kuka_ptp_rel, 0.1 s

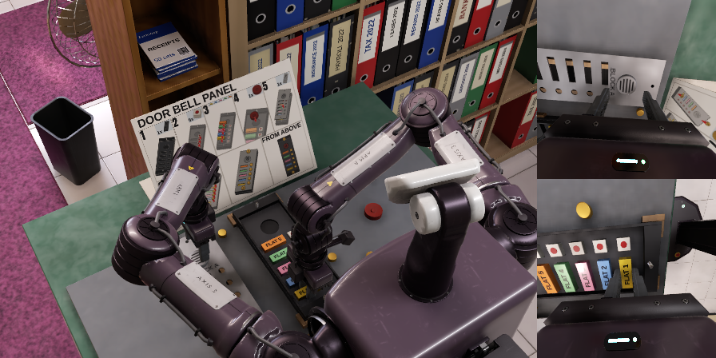R joints 93 16 -113 109 -68 -5 94, 365 -23 46, 0 0 -100, -100 3 0, 19. L joints 100 21 -118 74 -68 15 52, 568 139 92, 0 0 -100, 100 -3 0, 60. Torso joints 813. Base. Camera -305 503 1441, 54 -34 -77, -54 -84 0

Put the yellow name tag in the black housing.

R: GRIP(33.8)
L: PTP_REL {A1 0.01, A2 0.03, A3 0.01, A4 0.06, A5 0.00, A6 -0.03, A7 0.03}
